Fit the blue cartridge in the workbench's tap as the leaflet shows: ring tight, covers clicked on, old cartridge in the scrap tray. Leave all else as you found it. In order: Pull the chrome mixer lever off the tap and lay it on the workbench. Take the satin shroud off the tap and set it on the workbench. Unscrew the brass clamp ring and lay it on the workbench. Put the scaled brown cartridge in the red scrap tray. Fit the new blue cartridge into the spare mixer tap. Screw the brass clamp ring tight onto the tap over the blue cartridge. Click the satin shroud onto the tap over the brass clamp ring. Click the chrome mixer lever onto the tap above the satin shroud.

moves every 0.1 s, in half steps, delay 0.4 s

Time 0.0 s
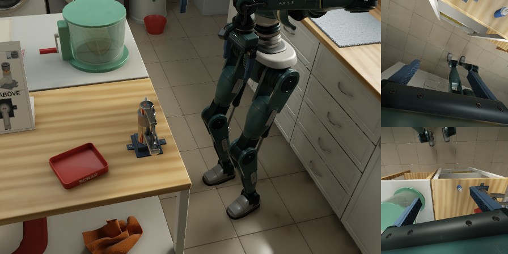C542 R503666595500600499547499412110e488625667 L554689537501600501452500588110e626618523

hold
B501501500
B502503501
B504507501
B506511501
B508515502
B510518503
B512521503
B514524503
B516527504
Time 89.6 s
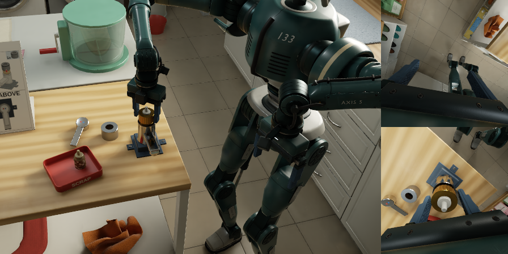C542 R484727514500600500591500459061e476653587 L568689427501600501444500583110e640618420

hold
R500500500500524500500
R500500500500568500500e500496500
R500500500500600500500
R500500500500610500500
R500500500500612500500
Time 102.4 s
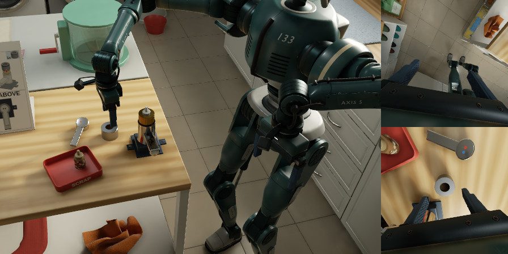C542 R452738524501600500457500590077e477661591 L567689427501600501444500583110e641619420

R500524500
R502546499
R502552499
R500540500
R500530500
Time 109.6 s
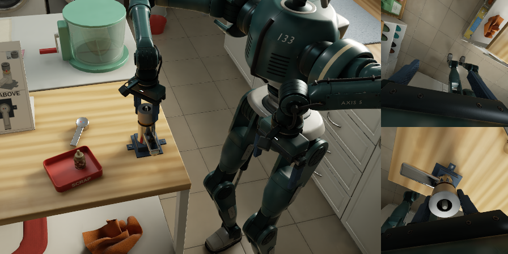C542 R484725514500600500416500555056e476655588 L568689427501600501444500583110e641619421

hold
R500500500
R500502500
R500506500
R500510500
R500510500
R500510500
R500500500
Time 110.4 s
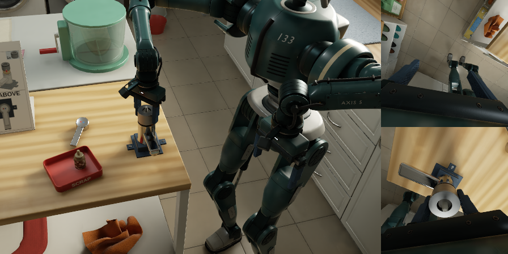C542 R484727514500600500416500555056e476656587 L568689427501600501444500583110e641619421

hold
hold
hold
hold
hold
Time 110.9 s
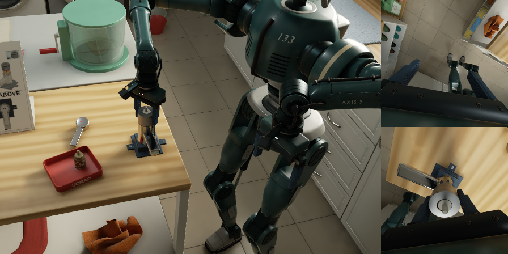C542 R484728514499600500416500555056e476657587 L568689427501600501444500583110e641619421

R500506500
R500512500
R500516500
R500520500502500499500
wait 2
R500508500
R500498500
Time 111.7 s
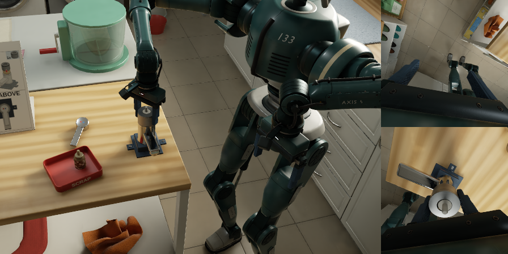C542 R484728514499600499416500555056e476657587 L568689427500600501444500583110e641619421

R500496500
hold
hold
hold
R500500500500500500500
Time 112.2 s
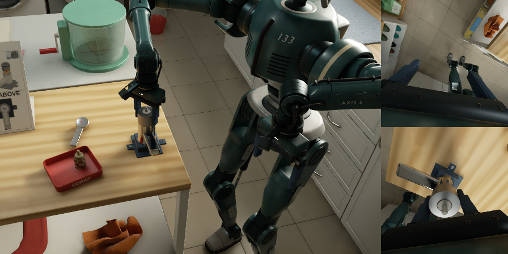C542 R484728514500600500417500555056e476657588 L568689427501600501444500583110e641619421

hold
hold
hold
R500500500500500500512
hold
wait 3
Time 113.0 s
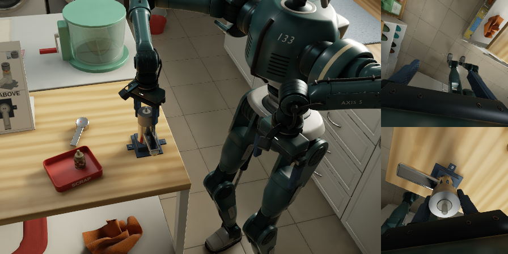C542 R484728514500600500417500555056e476657588 L568689427501600501444500583110e641619421

hold
R500462500502496499496
R497424500502492499500
R487404502500490500500
R476410507500488500500
R453442514500488500500
R432480519500488500500
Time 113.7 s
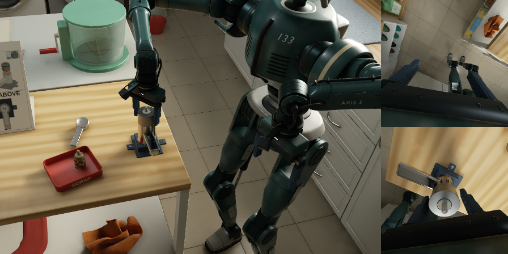C542 R484726514500600500416500554064e476656588 L567689427501600501444500583110e641619421

R411524526502488499500
R394552531502486499500
R389566534500484500500
R388570533500482500500e499528498
R389572534500482500500e497526485
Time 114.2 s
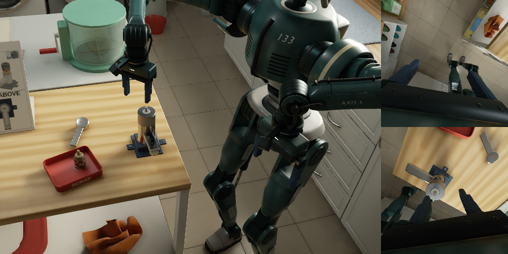C542 R475708517500600500411500545064e477650592 L568689427501600501444500583110e641619421

R390572532500484503500
R400576529500484503500
R413580525500484503500
R443576516501488502500
R473564507501490502500
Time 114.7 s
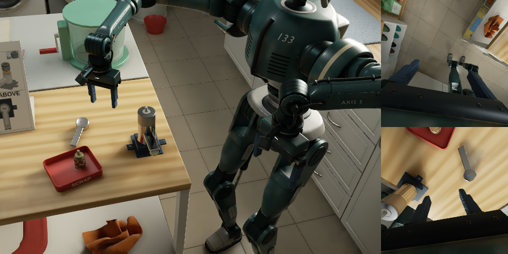C542 R446724525502600500405501531064e477657592 L568689427501600501444500583110e641619421

R493538500
hold
hold
R500500500
R500502500501500502495
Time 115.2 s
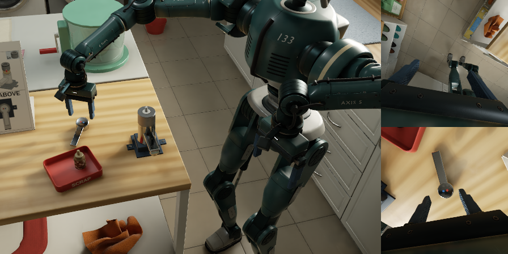C542 R428743531501600501402501520064e477667583 L567689427501600501444500583110e641619421

R500506500515500504500
R502512499529498506500
R502516499539496507500
R500520503540498508500
R499526506526500506500
